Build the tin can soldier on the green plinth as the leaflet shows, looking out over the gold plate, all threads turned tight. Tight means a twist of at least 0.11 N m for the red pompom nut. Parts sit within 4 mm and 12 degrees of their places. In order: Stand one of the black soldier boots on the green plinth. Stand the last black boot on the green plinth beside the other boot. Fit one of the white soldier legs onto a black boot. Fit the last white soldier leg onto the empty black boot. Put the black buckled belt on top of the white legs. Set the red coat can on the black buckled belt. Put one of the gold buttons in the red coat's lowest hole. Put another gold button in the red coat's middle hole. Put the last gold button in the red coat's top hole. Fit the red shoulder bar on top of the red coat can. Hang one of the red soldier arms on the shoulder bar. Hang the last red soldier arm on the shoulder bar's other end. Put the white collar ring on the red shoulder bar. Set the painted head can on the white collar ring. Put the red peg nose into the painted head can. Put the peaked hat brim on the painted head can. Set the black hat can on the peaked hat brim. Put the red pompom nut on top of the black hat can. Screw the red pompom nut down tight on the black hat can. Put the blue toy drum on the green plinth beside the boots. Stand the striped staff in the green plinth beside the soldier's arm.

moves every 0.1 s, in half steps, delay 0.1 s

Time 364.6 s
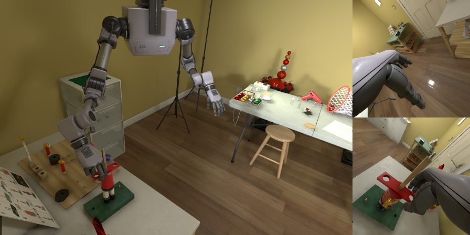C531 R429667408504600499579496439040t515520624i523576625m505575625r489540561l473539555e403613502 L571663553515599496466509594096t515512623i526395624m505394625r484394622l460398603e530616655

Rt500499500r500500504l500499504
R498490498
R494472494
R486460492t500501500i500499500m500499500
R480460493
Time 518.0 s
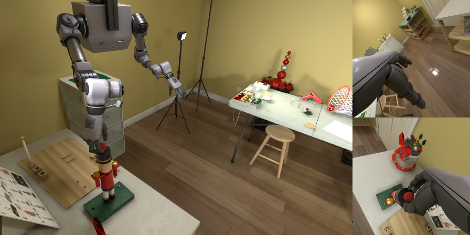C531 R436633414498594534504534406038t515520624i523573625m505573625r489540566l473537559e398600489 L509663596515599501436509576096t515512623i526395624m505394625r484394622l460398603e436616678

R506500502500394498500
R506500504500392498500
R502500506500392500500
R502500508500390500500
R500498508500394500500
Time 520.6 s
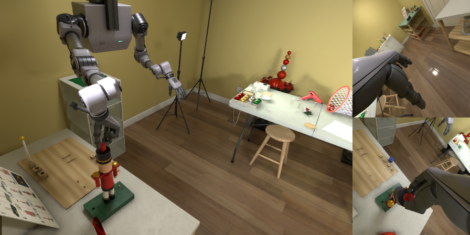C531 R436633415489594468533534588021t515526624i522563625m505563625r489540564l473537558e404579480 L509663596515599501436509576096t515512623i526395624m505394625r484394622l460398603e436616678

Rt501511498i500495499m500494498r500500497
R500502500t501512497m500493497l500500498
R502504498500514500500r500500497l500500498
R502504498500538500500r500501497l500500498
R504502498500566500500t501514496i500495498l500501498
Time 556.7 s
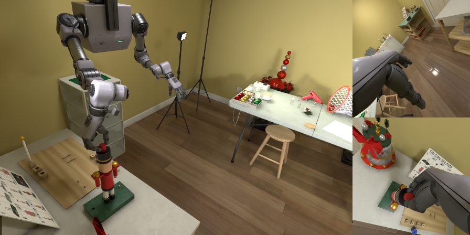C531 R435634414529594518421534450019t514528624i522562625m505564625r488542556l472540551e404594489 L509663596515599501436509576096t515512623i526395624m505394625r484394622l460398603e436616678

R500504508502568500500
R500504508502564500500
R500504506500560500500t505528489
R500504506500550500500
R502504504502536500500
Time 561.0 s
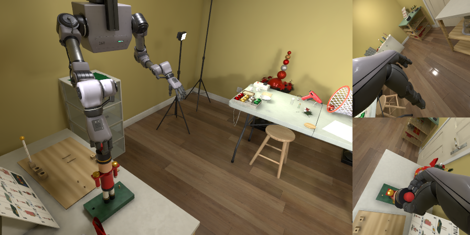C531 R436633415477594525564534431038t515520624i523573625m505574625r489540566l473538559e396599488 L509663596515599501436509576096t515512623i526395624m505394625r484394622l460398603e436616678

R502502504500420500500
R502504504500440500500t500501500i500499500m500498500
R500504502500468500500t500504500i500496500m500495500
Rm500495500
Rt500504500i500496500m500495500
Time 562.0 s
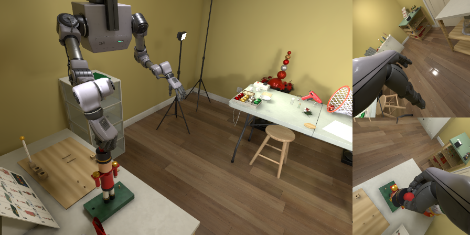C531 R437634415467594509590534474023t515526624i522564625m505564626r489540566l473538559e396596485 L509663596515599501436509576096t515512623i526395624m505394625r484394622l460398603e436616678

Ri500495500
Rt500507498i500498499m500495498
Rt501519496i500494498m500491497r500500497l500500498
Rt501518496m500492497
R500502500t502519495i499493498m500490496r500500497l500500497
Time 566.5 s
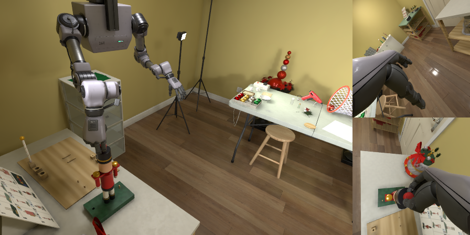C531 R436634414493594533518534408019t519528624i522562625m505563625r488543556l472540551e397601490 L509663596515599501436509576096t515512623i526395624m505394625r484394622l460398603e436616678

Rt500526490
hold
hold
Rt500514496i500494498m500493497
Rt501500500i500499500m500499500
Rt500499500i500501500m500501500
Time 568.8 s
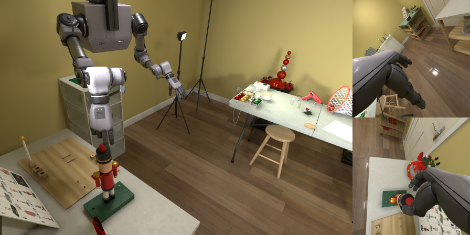C531 R444622417492594533527534410051t515514624i524580625m505580625r489540566l473537559e403594488 L509663596515599501436509576096t515512623i526395624m505394625r484394622l460398603e436616678

R505558598502462490500
R487576594504460490500
R473590591504458490500
R463596583502458490500
R455598575502460490500
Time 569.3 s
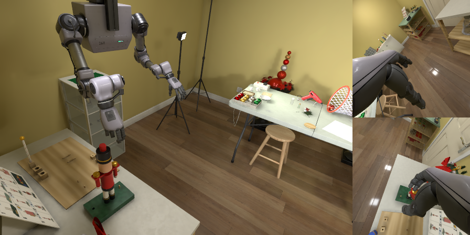C531 R442643444489595530563530428052t515513624i524580625m505580625r489540566l473537559e390620509 L509663596515599501436509576096t515512623i526395624m505394625r484394622l460398603e436616678

R452602572502462490500
R452602566502464490500
R450604564502464490500
R448602560502464490500
R446604562502464490500
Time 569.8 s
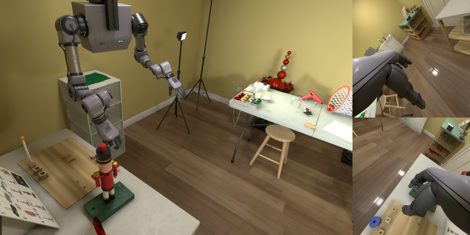C531 R428671463487595527586525456052t515513624i524580625m505580625r489540566l473537559e368632524 L509663596515599501436509576096t515512623i526395624m505394625r484394622l460398603e436616678

R448604560502466492500
R450604558502468492500
R456598555502470492500
R464588551500474492500
R479570539500482494500
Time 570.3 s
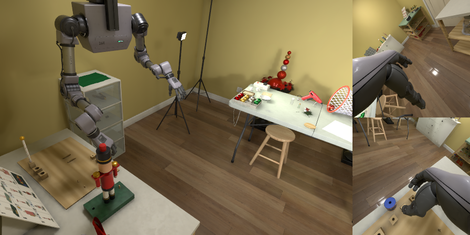C531 R416696477486596525596519482052t515513624i524580625m505580625r489540566l473537559e356634532 L509663596515599501436509576096t515512623i526395624m505394625r484394622l460398603e436616678

R489550526500490498500
R496532512
hold
R500504500
R500500500
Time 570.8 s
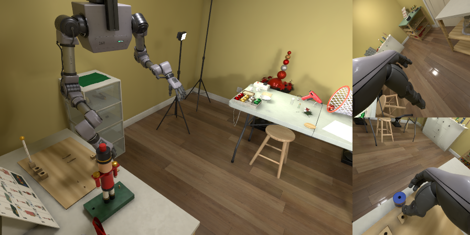C531 R414706482486596524598517488052t515513624i524580625m505580625r489540566l473537559e354634535 L509663596515599501436509576096t515512623i526395624m505394625r484394622l460398603e436616678

hold
hold
hold
R498512506
R496524512502500500500
R495534520
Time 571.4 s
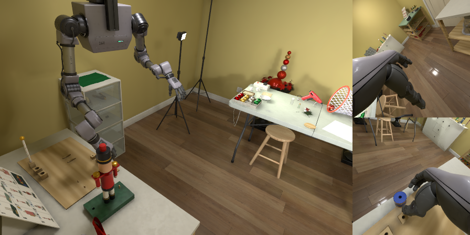C531 R414708483486596524598517488052t515513624i524580625m505580625r489540566l473537559e354634536 L509663596515599501436509576096t515512623i526395624m505394625r484394622l460398603e436616678

R497536520
R497532520
R498522514
R498510508
hold
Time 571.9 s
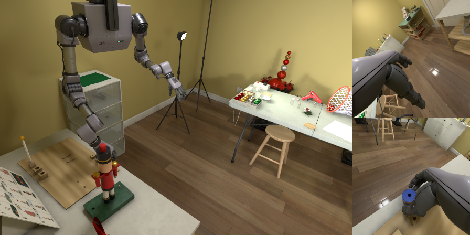C531 R413715487486596525598517488052t515513624i524580625m505580625r489540566l473537559e356635538 L509663596515599501436509576096t515512623i526395624m505394625r484394622l460398603e436616678

hold
Rt500503500i500498500m500498500
Rt500506500i500495500m500495500
Rm500495500
Rt500504500i500495500m500495500
Rt500504500i500496500m500495500
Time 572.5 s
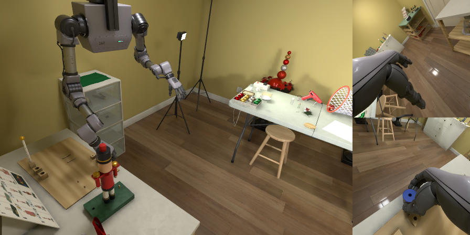C531 R413715487486596525598517488041t515519624i523575625m505575625r489540566l473537559e356635538 L509663596515599501436509576096t515512623i526395624m505394625r484394622l460398603e436616678

Ri500496500m500495500
Rt500503500i500496500m500495500
Rt500499500i500496500m500500499
Rt500501500i500501500m500499499
Rt500509499i500498500m500496499r500500499
Rt501516497i500495499m500492498r500500497l500500498
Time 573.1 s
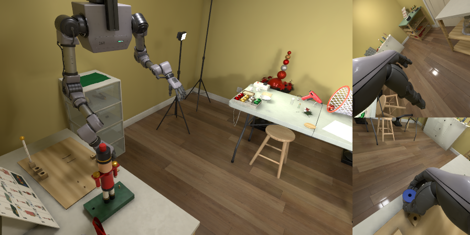C531 R413715487486596525598517488037t515520624i523572625m505571625r489540566l473537559e355635538 L509663596515599501436509576096t515512623i526395624m505394625r484394622l460398603e436616678

Rt501518496i499492498m500491497
Rm500491497r500500497l500500497
Rt501518496i499491498m500489497r500500497
Rl500500498
Rr500500497l500500498
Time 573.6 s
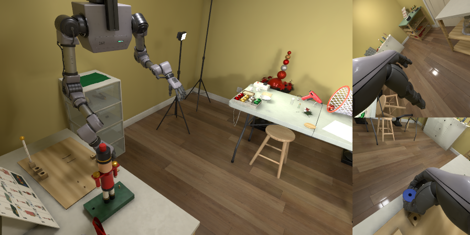C531 R413715487486596525598517488033t515522624i523570625m505570625r489541562l473537556e355635538 L509663596515599501436509576096t515512623i526395624m505394625r484394622l460398603e436616678

Rt501519495l500500498
R500498500t501520495r500501497l500501498
R500482500i499491498l500501498
R498460498500504500500
R486434492500522496500t502520495r500501498l500501498
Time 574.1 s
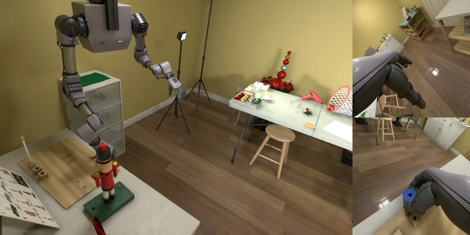C531 R413712487486596525598517488033t515522624i523570625m505570625r488541557l473538553e354635539 L509663596515599501436509576096t515512623i526395624m505394625r484394622l460398603e436616678

R472414485498544492500
R463406483496556490500
R465404483498562490500
R465406483498564488500
R465412483496562488500
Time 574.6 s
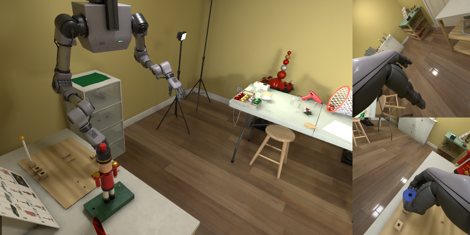C531 R406689483504597524584510446033t515522624i523570625m505570625r488542556l472539551e331630548 L509663596515599501436509576096t515512623i526395624m505394625r484394622l460398603e436616678

R463418483496560488500
R465424483496560490500
R466434485498558490500
R470444487498554490500
R474462489496546492500
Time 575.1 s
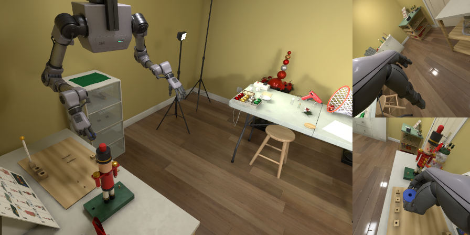C531 R398670479524596515548502412033t515522624i523570625m505570625r488542556l472539551e319625553 L509663596515599501436509576096t515512623i526395624m505394625r484394622l460398603e436616678

R482480491498534494500
R490492496500518498500
hold
hold
hold
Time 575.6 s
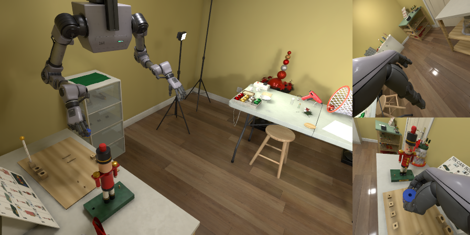C531 R394664477531595507524499403033t515522624i523570625m505570625r488542556l472539551e318624558 L509663596515599501436509576096t515512623i526395624m505394625r484394622l460398603e436616678

hold
B506502500
B516506500
B527510500
B537513500
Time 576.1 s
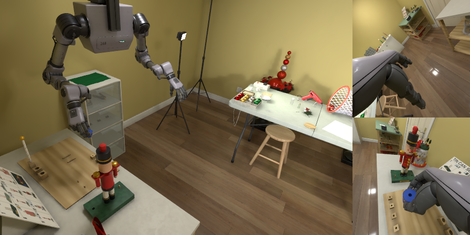C531 R400664474530595507524499403033t515522624i523570625m505570625r488542556l472539551e324624555 L515663594515599501436509576096t515512623i526395624m505394625r484394622l460398603e441616675

B546516500
B553519500
B558521500
B561522500
B562522500
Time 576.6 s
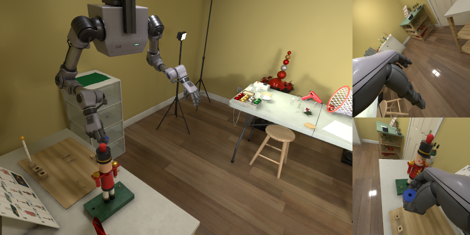C531 R427664460530595507524499403033t515522624i523570625m505570625r488542556l472539551e351624541 L542663579515599501436509576096t515512623i526395624m505394625r484394622l460398603e469616661

B559521500
B555520500
B549518500
B543515500
B536512500
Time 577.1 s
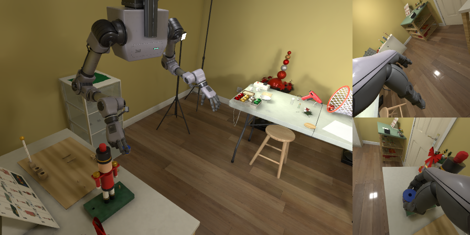C531 R455664446530595507524499403033t515522624i523570625m505570625r488542556l472539551e379624527 L570663565515599501436509576096t515512623i526395624m505394625r484394622l460398603e497616647

B526509500
Rm500488496r500501500l500501500 B514505500
hold
hold
hold
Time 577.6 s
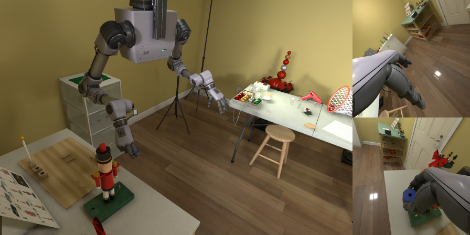C531 R462664442530595507524499403033t515522624i523570625m505570625r488543556l472540551e386624523 L577663561515599501436509576096t515512623i526395624m505394625r484394622l460398603e504616643

hold
hold
hold
R498504512500506498500
R495510526500516498500
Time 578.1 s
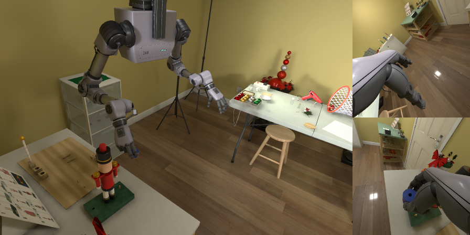C531 R461664443531595506522499402033t515522624i523570625m505570625r488543556l472540551e386624525 L577663561515599501436509576096t515512623i526395624m505394625r484394622l460398603e503616643

R493518532498534494500
R493524528496554490500
R491530522496564490500
R490536514496566490500
R486542506494564490500
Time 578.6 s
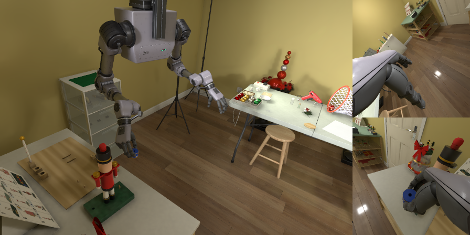C531 R460670448537592490480497402033t515522624i523570625m505570625r488543556l472540551e401625545 L577663562515599501436509576096t515512623i526395624m505394625r484394622l460398603e503616643

R482548495494560490500
R475556481496558490500
R465566469496558490500
R457576457496552492500
R454580448498544492500
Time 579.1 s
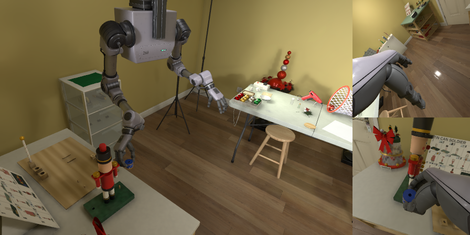C531 R453686443533588466431498427033t515522624i523570625m505570625r488543556l472540551e409627545 L577663562515599501436509576096t515512623i526395624m505394625r484394622l460398603e503616643

R458570447498532494500
R467552457498520498500
R479540475500510500500
R488532488500504500500
R496518496500502500500
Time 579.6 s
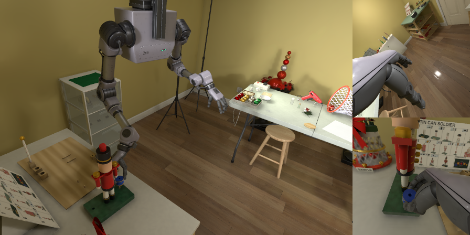C531 R443702432528586458417500444033t515522624i523570625m505570625r488543556l472540551e408632528 L577663562515599501436509576096t515512623i526395624m505394625r484394622l460398603e503616643

R500506498
R500502500
hold
hold
hold
R500500500502500500500
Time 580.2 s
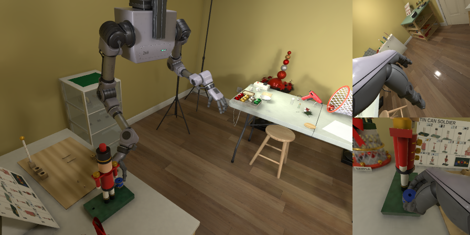C531 R443703432528587458417500444033t515522624i523570625m505570625r488543556l472540551e408632528 L577663562515599501436509576096t515512623i526395624m505394625r484394622l460398603e503616643

R500500500504500502500
R500500500506500504500
R502502500506500504500
R502504500504500502500
R500508500
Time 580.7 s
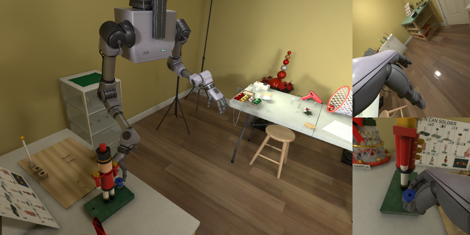C531 R443704432526589462417500444033t515522624i523570625m505570625r488543556l472540551e410632527 L577663562515599501436509576096t515512623i526395624m505394625r484394622l460398603e503616643

R500510500
R500510500
R500510500
R498510500
R500510500
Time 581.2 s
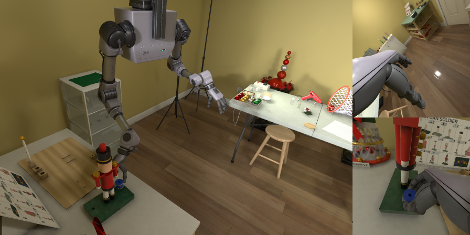C531 R443707432526589462417500444033t515522624i523570625m505570625r488543556l472540551e410633526 L577663562515599501436509576096t515512623i526395624m505394625r484394622l460398603e503616643

R500510500
R500512500
R500512500
R500508500
hold
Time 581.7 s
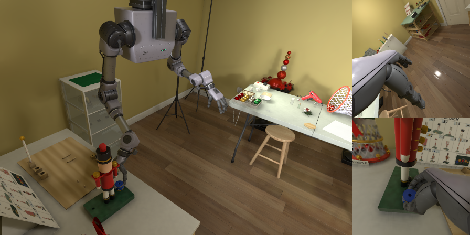C531 R443709432526589462417500444033t515522624i523570625m505570625r488543556l472540551e411633525 L577663562515599501436509576096t515512623i526395624m505394625r484394622l460398603e503616643

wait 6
Rt501510498i500496499m500494498
Rt500501500i500499500m500499500
Rt500499500i500501500m500501500
hold
Rt500500499i500501500m500501500
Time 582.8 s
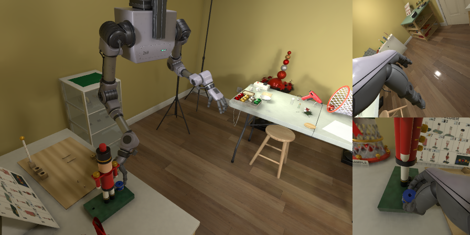C531 R443709432526589462417500444036t515520625i523571625m505571625r488543556l472540551e411633525 L577663562515599501436509576096t515512623i526395624m505394625r484394622l460398603e503616643

Rt500499500i500501500m500501500
Rt500496500i500505500m500505500
Rt500493500i501508500m500508500r500498504l500499504
Rt500495500i501506500r500499505
Rr500499505l500499505
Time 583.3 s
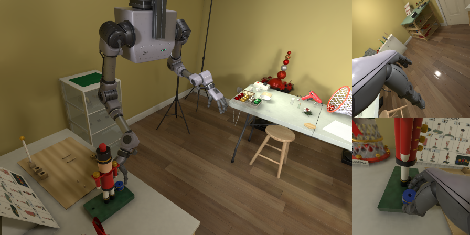C531 R443709432526589462417500444050t515514624i523579625m505579626r488542559l473539554e411633525 L577663562515599501436509576096t515512623i526395624m505394625r484394622l460398603e503616643

Rr500499505l500499504
Rr500499505l500499504
R494492508r500499504
R485478520
R479466531t500504500i500497500m500496500
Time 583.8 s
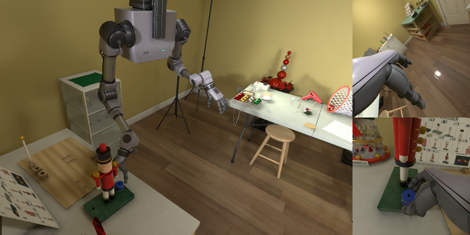C531 R442708433526589462417500445051t515513624i523579625m505580625r489540565l473538559e410633526 L577663562515599501436509576096t515512623i526395624m505394625r484394622l460398603e503616643

R475456539t500508500i499493500m500493500
R467462543504496506500t500510500i499490500m500490500
R457478543509488518500t500501500i500499500m500499500
R453490540513482526500t500507499i500497500m500496499r500500499l500500499
R449494540517478533500t500501500m500497500r500500501l500499500
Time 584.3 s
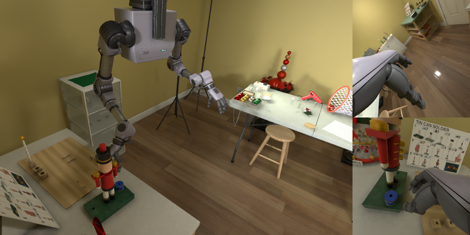C531 R433699444519593468421496439037t515521624i523572625m505573626r489540566l473538559e401628537 L577663562515599501436509576096t515512623i526395624m505394625r484394622l460398603e503616643

R445496542521474537500t500503500i500496500m500495500r500500501
R440496544525468543500i500499500m500499500l500500501
R436498546528466547500t501509498i500496499m500496498r500500498l500500499
R438498544530466549500t500500501i500499500m500499500r500500499l500501500
R443498540532464547500t500499500
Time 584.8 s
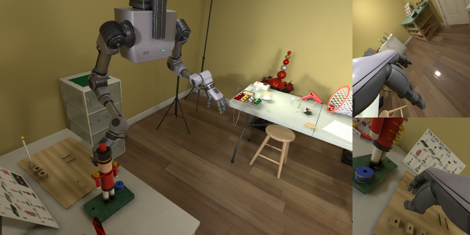C531 R414699459483598494448485416024t516528624i522567625m505567624r489540565l473538559e391621543 L577663562515599501436509576096t515512623i526395624m505394625r484394622l460398603e503616643

R445498536534466547500t500506499i500497500m500497500r500500499l500500499
R447500534536466547500t500501500i500499500m500500501r500500501l500499500
R449502532536466545500m500501500
R449502532538466545500l500500501
R451500530541468543500
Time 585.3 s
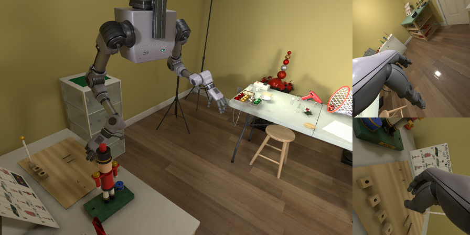C531 R399698468446583511479500402024t515528624i522566625m505567625r489540566l473537559e388619544 L577663562515599501436509576096t515512623i526395624m505394625r484394622l460398603e503616643

R453502532542468545500t500499500i500501500
R453504532543466543500
R455504530543468541500
R451504528545470544500
R455504526545472542500
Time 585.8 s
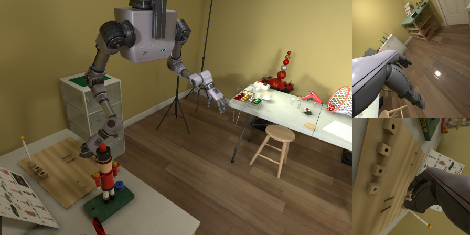C531 R385697477414548516502535407026t515526624i522567625m505567625r489540566l473538560e387618545 L577663562515599501436509576096t515512623i526395624m505394625r484394622l460398603e503616643

R455504526547470540500
R455502528547472540500
R455502526549474540500
R455504526551474540500
R455502524551474538500
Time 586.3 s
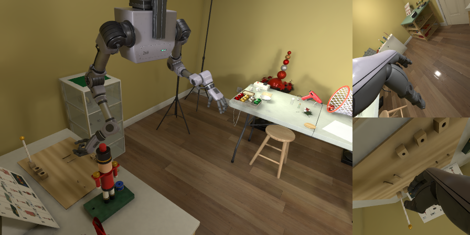C531 R370696484400503500502577437026t515526624i522567625m505567625r489540566l473538560e388619545 L577663562515599501436509576096t515512623i526395624m505394625r484394622l460398603e503616643

R457500525551476536500
R457500525551478538500
R457502525551480538500
R459500523553480536500
R459498521553480536500
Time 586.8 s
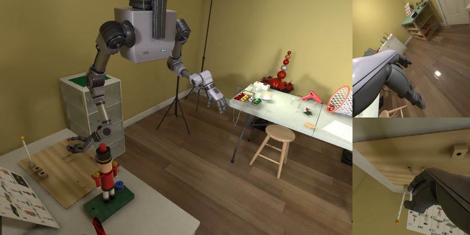C531 R359695490407474473480596479026t515526624i522567625m505567625r489540566l473538560e388619544 L577663562515599501436509576096t515512623i526395624m505394625r484394622l460398603e503616643

R459498521555482536500
R461496519555484534500
R461496517555486534500
R461494517555488536500
R465494515557488536500
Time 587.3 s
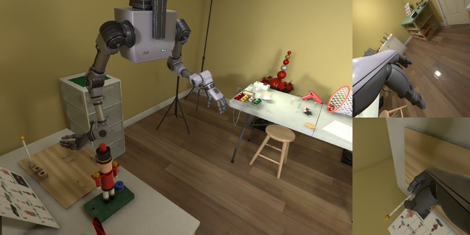C531 R349694493422468446451585519026t515526624i522567625m505567625r489540566l473538560e388619543 L577663562515599501436509576096t515512623i526395624m505394625r484394622l460398603e503616643

R468492511557488534500
R470492509555490534500
R472490507557492534500
R476488505559494534500
R478488501557496534500
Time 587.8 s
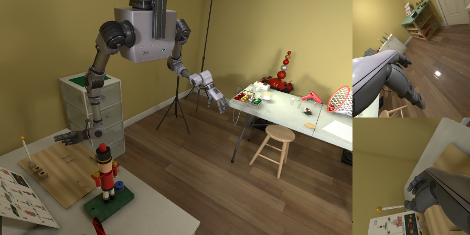C531 R341692495439483423424540551026t515526624i522568625m505567625r489540566l473538560e387619542 L577663562515599501436509576096t515512623i526395624m505394625r484394622l460398603e503616643

R484488495551496532500
R492488492545496528500
R496490492535498521500
R500494494524500515500
R502498496
